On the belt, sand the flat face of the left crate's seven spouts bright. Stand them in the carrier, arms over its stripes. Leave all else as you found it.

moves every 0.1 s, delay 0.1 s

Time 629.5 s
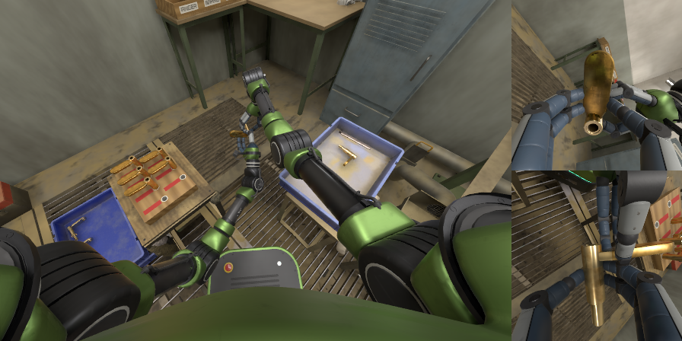C558 R488648401458586472418451471021t500477644i512515646m488514647e525596329 L485645390467502594543411517028t500521644i512476646m488477647e453650258 E496558

hold
hold
hold
hold
hold
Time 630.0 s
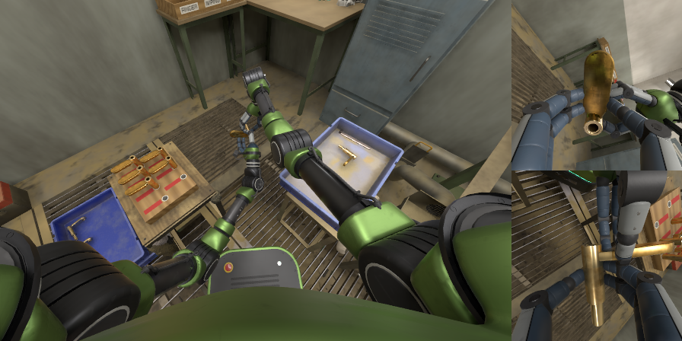C558 R489648401458586472418451471021t500477644i512515646m488514647e526596330 L485645390467502594543411517028t500521644i512476646m488477647e454650259 E496558

hold
L500499499
hold
hold
hold
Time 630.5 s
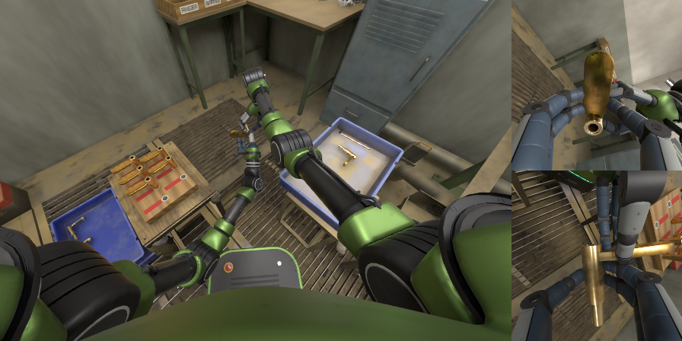C558 R489648401458586472418451470021t500477644i512515646m488514647e526596330 L485645390467502594543411517028t500521644i512476646m488477647e454650260 E496558

hold
hold
hold
Lt500471486i500527489
hold
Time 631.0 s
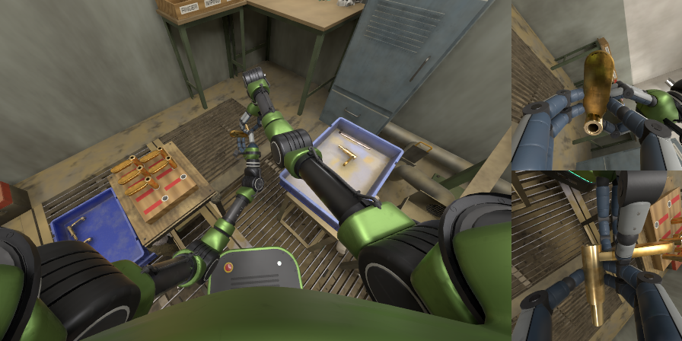C558 R489648401458586472418451470021t500477644i512515646m488514647e526596330 L485645390467502594543411517028t500521644i512476646m488477647e454650260 E496558

hold
hold
hold
hold
hold
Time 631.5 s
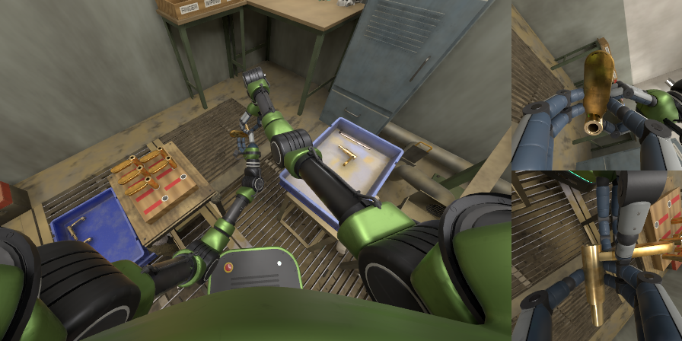C558 R489648401458586472418451470021t500477644i512515646m488514647e526596330 L485645390467502594543411517028t500522644i512476646m488477647e454650260 E496558

hold
hold
hold
Rt500514496i500488496m500485493
hold
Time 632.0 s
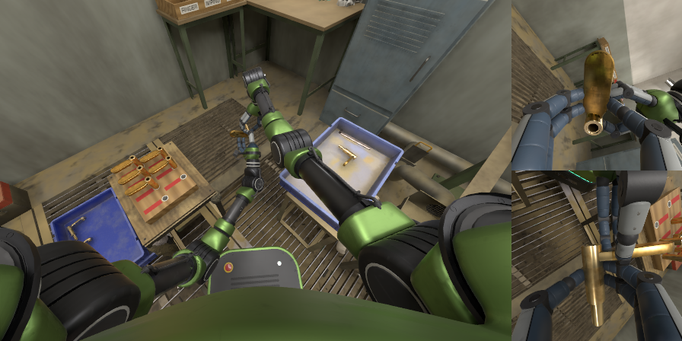C558 R489648401458586472418451470021t500477644i512515646m488514647e526596330 L485645390467502594543411517028t500522644i512476646m488477647e454650260 E496558

hold
R500499499t500508498i500494498m500492497 Lt500474489i500524490m500526490
Rt500501500i500499500m500499500 Lt500477491i500523491m500524491
Rt500499500i500502500m500502500 Lt500479492i500521492m500522492
Rt500498500i500503500m500503500 Lt500479492i500520492m500521492
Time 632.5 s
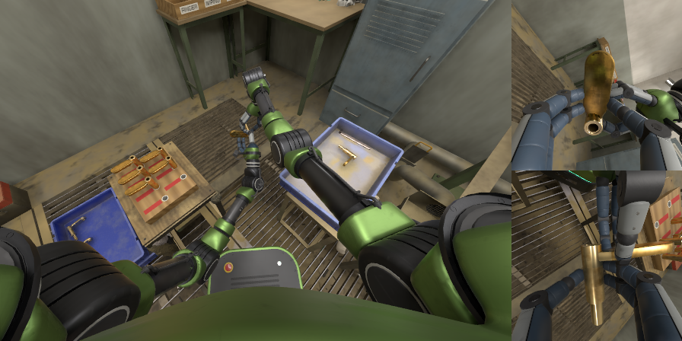C558 R489648401458586472418451470023t500475645i512516647m488515647e526595330 L485645390467502594543411517028t500522644i512476646m488477647e454650260 E496558

Rt500497499i500504499m500504499 Lt500480493i500519493
R501499498t500494500i500510500m500509500 Lt500481493m500520493
Rt500493500i500510500m500511500 Li500518493m500519493
Rt500496501 Lt500481494
Rt500500501 Li500517494
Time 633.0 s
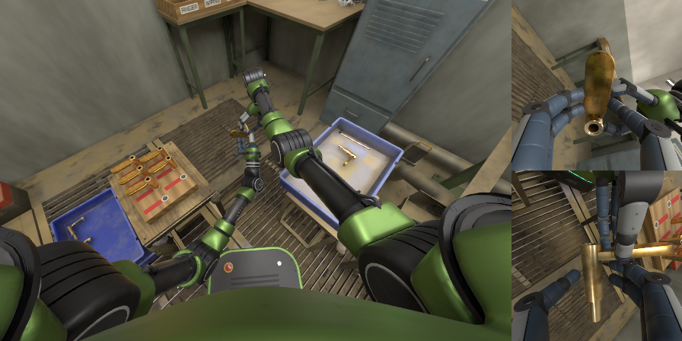C558 R489648401458586472418451471041t500468645i512526647m488525647e526595330 L485645390467502594543411517028t500522645i512476646m488477646e454650259 E496558

Rt500504501 Lm500518494
Rt500504500
hold
hold
hold
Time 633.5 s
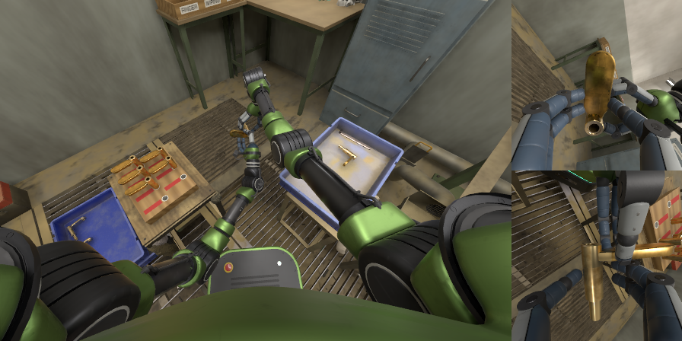C558 R489648401458586472418451471040t500471645i512528647m488528647e526596330 L485645390467502594543411517029t500523645i512477646m488478646e454650259 E496558

R502494500 L498502497
R508483503 L493511494
R520476508501499499500 L486517489499498497500
R538477511501498498500 L477516483497494493500
R553486511502497497500 L471509479495491489500
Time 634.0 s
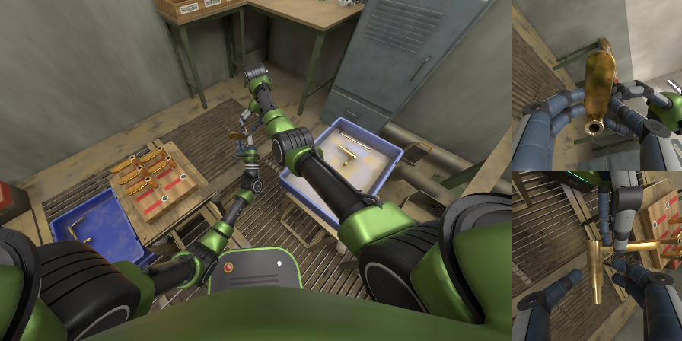C558 R492644403459587472418451470040t500471645i512528647m488528647e527594331 L483649389466503594542411518029t500523645i512477646m488478646e454651258 E496558

R564499510502496496500 L468499477493489487500
R568509506502495496500 L468494477492488485500
R570516503502494495500 L469490477491489484500
R570519500502494495500 L469489477490489484500
R570520498503495494500 L468489476489490484500
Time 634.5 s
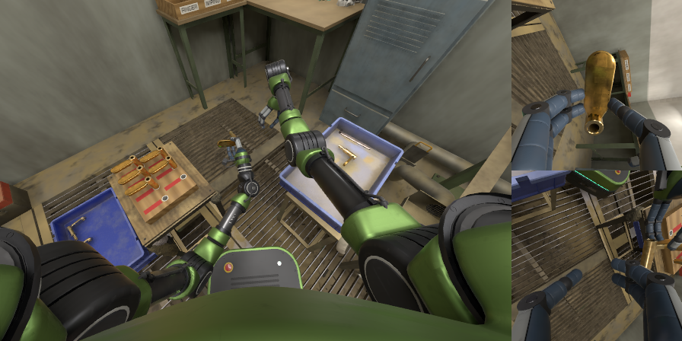C558 R516645406465589472418456464040t500471645i512528647m488528647e537598332 L471649380455520587521408532029t500523645i512477646m488478646e450652251 E496558

R570520496503495494500 L467489476488490485500
R570520495503495494500 L465490475488491485500
R571519494503495494500 L464490475488491485500
R571518494503495494500 L462491474488490485500
R571517494504495494500 L462491474488490485500
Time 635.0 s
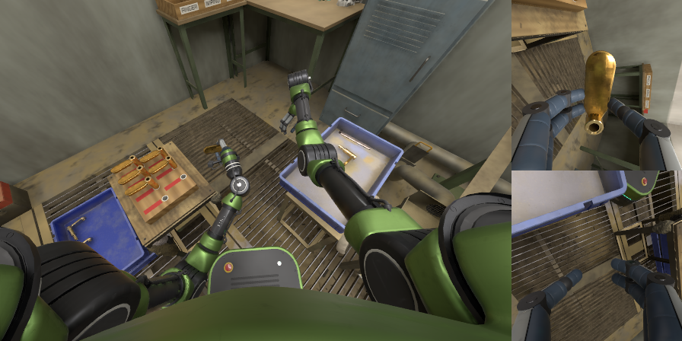C559 R546656404473592473418463457040t500471645i512528647m488528647e550611326 L459650369451543576497412548029t500523646i512477646m488478646e449657243 E496558

R571515494505495495500 L462491474487490485500
R572513495505495495500 L462491474487491485500
R572512496506495496500 L462490474487491485500
R572511497506495496500 L463489475488491485500
R572511497507494496500 L464488476488490486500
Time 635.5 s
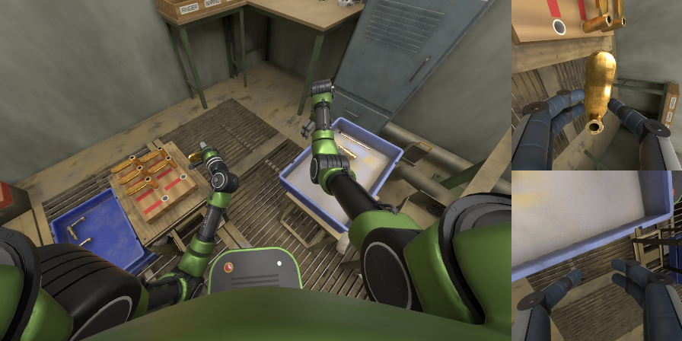C559 R574662402481595477419471449040t500471645i512528647m488528647e562618322 L445648359454565560474425561029t500523646i512477646m488478646e447657240 E496558

R572510497507494496500 L464487477487490486500
R572510496508494496500 L464485477487490485500
R572510496508494496500 L464483478487491485500
R572510495508493496500 L465482479487491485500
R572511494508493495500 L464480479487491485500
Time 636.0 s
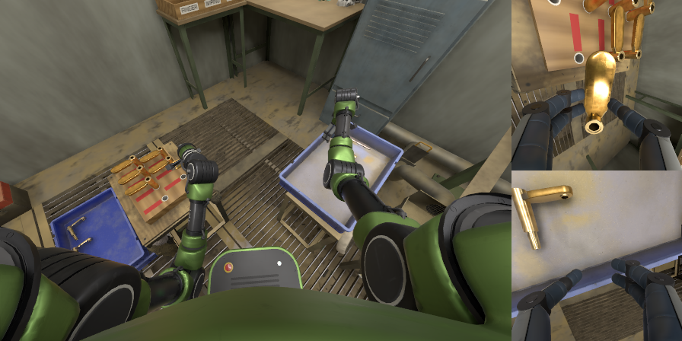C559 R601667402487598485422480441040t500471645i512528647m488528647e573622318 L431644350462582542452444567029t500523646i512477646m488478646e447656244 E496558

R572512492508494495500 L463480479487492485500
R570515491508495494500 L463483478488493485500
R568521490507495494500 L464492478488494486500
R557527491506496495500 L470505481490495488500
R539534493 L480518487
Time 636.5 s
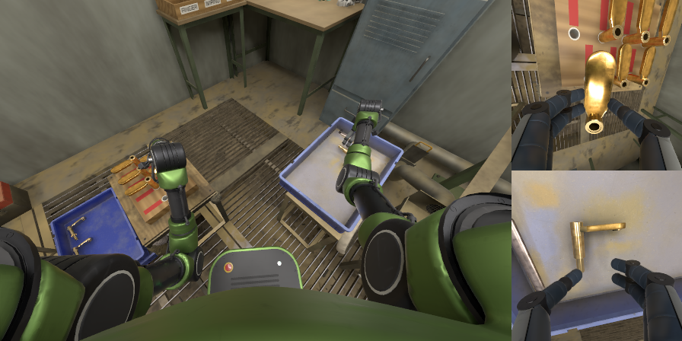C558 R629673400494600493426491433040t500471645i512528647m488528647e584623313 L417639342477594524436466570029t500523646i512477646m488478646e446655256 E496558

R520532495503499498500 L489523493497498496500
R508523497 L496518497
hold
hold
Li500516495m500517495
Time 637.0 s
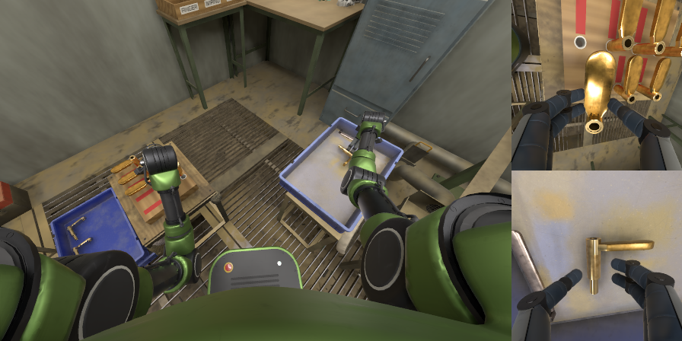C558 R636683398496600496427494432040t500471645i512528647m488528647e588624311 L414646340481596519433473569029t500523646i512477646m488478646e444655254 E496558

hold
R499499499
hold
hold
R498499500
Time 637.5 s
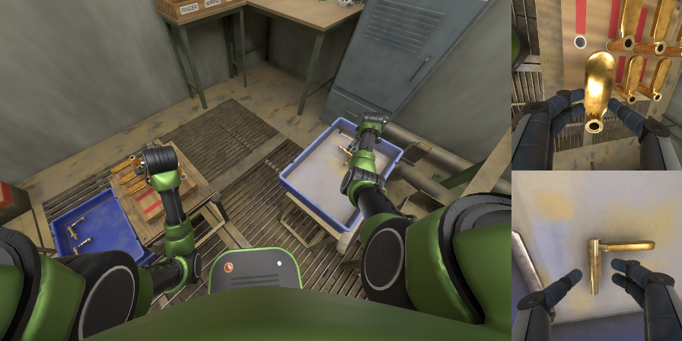C558 R636683398496600496427495432040t500471645i512528647m488528647e588624311 L414646340481596519433473569029t500523646i512477646m488478647e444655253 E496558

hold
hold
hold
hold
hold
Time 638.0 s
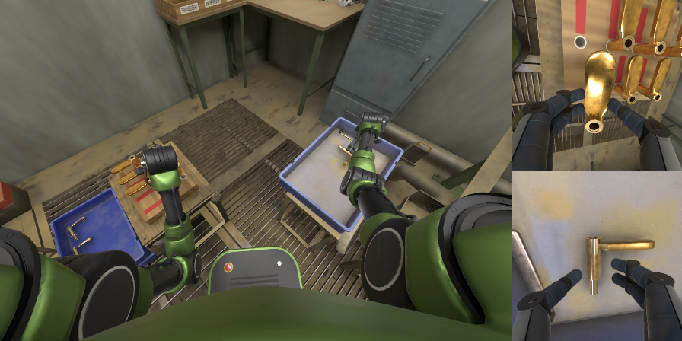C558 R636683399496600496427495432040t500471645i512528647m488528647e588624311 L414646340481596519433473569029t500523646i512477646m488478647e444655253 E496558

hold
hold
hold
hold
hold
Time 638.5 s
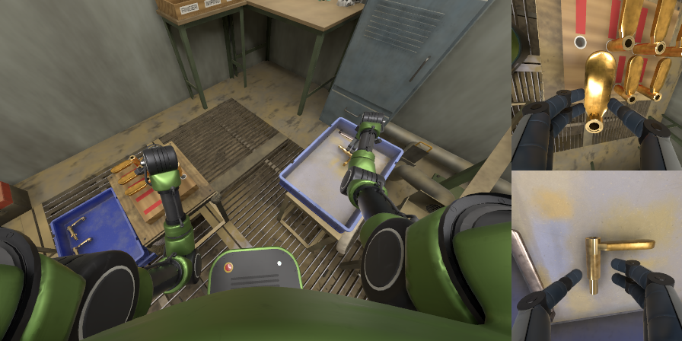C558 R636683399496600496427495432040t500471645i512528647m488528647e587624311 L414646340481596519433473569029t500523646i512477646m488478647e444655253 E496558

hold
hold
hold
hold
hold
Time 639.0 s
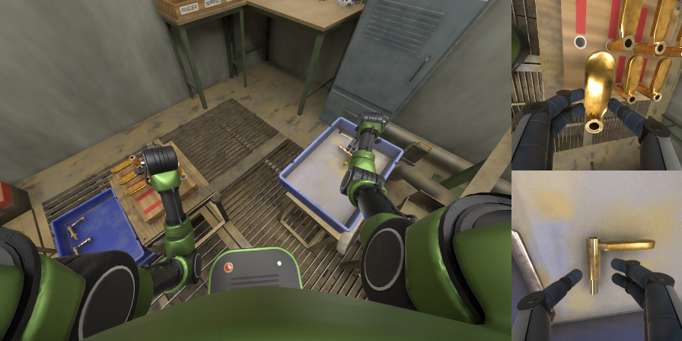C558 R636683399496600496427495432040t500471645i512528647m488528647e587624311 L414646340481596519433473569029t500523646i512477646m488478647e444655253 E496558

hold
hold
hold
R502501499500505500500 L498508500502500498500
R504505499500509499500 L496516502504499496500
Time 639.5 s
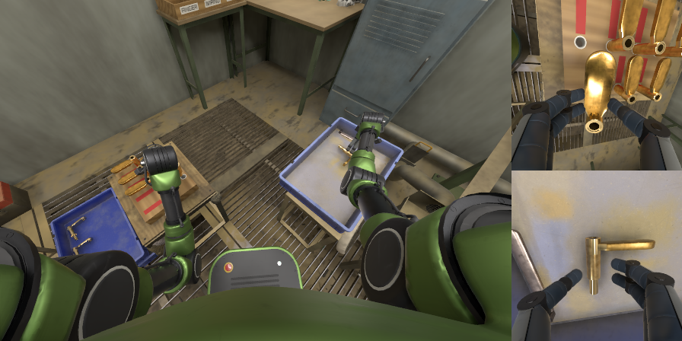C558 R636683399496600496427495432040t500471645i512528647m488528647e587624311 L414646340481596519433473569029t500523646i512477646m488478647e444655253 E496558

R504512499500509499500 L496521501504499496500
R502518500 L497518501
R501523500 L499513500502500499500
R500524499 L500508499
R500521499 L501505498
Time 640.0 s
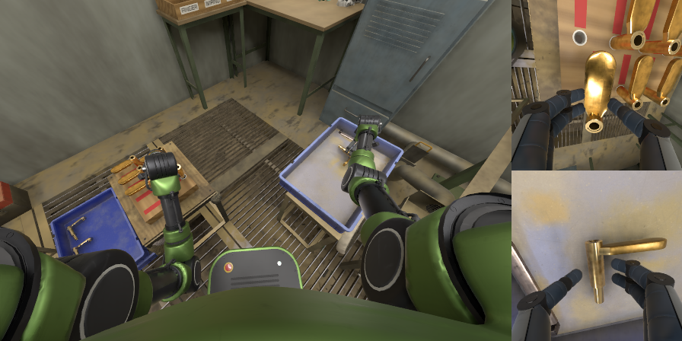C558 R637689399497600496421495438040t500471645i512528647m488528647e588622312 L413653341484596523432473568029t500523646i512477646m488478647e445656248 E496558

R500516499 L502503497
R499511499 L503501496
R499507499 L504500495
L503501495
L502502496
